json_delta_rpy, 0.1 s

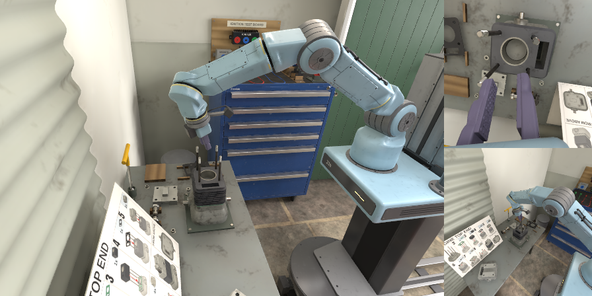R 644 -29 285, -30 -13 -95, -33 94 -3, 24. Camera 745 663 691, -18 -84 -51, -98 18 5

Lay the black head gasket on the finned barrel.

{"arm": {"position": {"x": 3.9, "y": -23.6, "z": 0.4}, "rotation": {"roll": -1.2, "pitch": 3.1, "yaw": 4.3}, "grip": 0.19}}
